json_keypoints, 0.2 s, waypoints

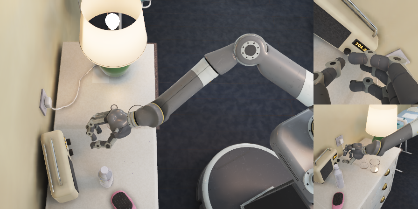R 504 736 168, 32 84 -44, 79 2 62, 34, tips 0 -59 176, 30 -20 143, 0 -2 169, -30 -20 143. Camera 33 813 1423, 33 -26 -91, -48 -87 8
{"arm": {"points": [465.4, 635.4, 220.3, 483.2, 735.5, 151.1, 525.4, 736.5, 184.2], "thumb": [0.0, -59.2, 176.3], "index": [30.3, -20.3, 143.3], "middle": [0.0, -2.3, 168.9], "ring": [-30.3, -20.3, 143.3]}}

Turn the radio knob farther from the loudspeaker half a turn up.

{"arm": {"points": [464.1, 632.9, 225.2, 482.0, 732.9, 156.1, 523.5, 734.0, 188.5], "thumb": [0.0, -58.7, 176.3], "index": [30.3, -20.4, 144.0], "middle": [0.0, -2.6, 168.9], "ring": [-30.3, -20.4, 144.0]}}
